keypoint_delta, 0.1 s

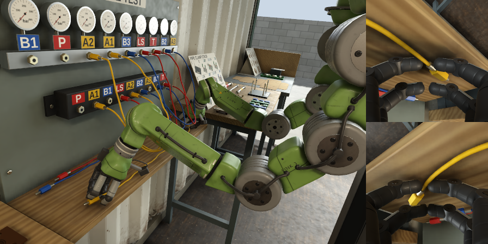R 61 443 1099, -26 88 40, -85 -1 -53, 6, tips 19 -13 130, 18 9 131, -18 7 131, -18 -7 131. L -194 443 544, -47 87 -11, 23 0 -97, 12, tips 18 15 131, 18 -13 131, -18 -11 131, -18 11 131. Base. Camera 452, 4 36 93, 100 -10 0

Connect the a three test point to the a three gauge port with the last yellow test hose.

R500503500497499498504499502t500498501i500496500m500495500r500505500 L500501500498500507501500494t500499500i500505500m500505500r500495500 B500500500
